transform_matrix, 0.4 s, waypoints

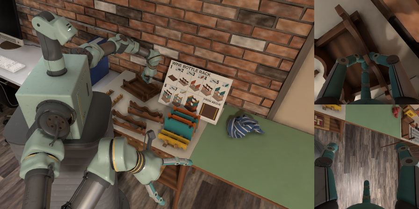R 408 -306 397, 61 26 -75, 56 -81 18, 142, tips 0 -82 147, 71 41 147, -71 41 147. L 368 708 53, -18 24 -95, 70 71 5, 6, tips 0 14 145, 5 -8 142, -5 -8 142. Base. Camera 323 -710 1020, 7 76 -64, 100 -4 6
right matrix: 0.556 0.564 0.610 0.408 0.531 -0.806 0.262 -0.306 0.640 0.178 -0.747 0.397; gripper: 0.142; thumb: 0.000 -0.082 0.147; index: 0.071 0.041 0.147; middle: -0.071 0.041 0.147
left matrix: -0.692 0.699 -0.182 0.368 0.658 0.714 0.240 0.708 0.298 0.046 -0.954 0.053; gripper: 0.006; thumb: 0.000 0.014 0.145; index: 0.005 -0.008 0.142; middle: -0.005 -0.008 0.142
base: 0.000 0.000 0.000

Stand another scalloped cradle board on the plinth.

right matrix: 0.555 0.564 0.611 0.408 0.530 -0.806 0.262 -0.307 0.641 0.178 -0.747 0.397
left matrix: -0.691 0.699 -0.182 0.368 0.658 0.713 0.241 0.708 0.298 0.047 -0.953 0.051; gripper: 0.016; thumb: 0.000 -0.011 0.130; index: -0.015 0.009 0.123; middle: 0.016 0.010 0.122
